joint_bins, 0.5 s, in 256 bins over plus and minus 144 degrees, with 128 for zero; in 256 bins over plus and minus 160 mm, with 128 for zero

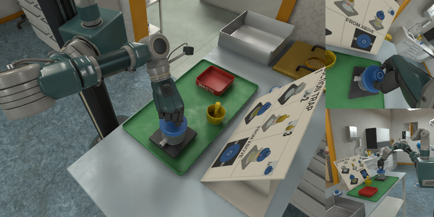R joints 137 48 -119 125 -96 93 -71, 466 -184 123, 0 0 -100, 75 -66 0, 19, tips 16 22 124, 15 71 125, 7 43 66, -10 41 59, -21 40 53. Torso joints 550. Camera 630 -553 662, -30 56 -77, 90 44 -4

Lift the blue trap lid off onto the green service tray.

126 144 131 127 134 105 69 12 128 128 128 128 128 128 128 129 125 127 129 127 128 129 127 128
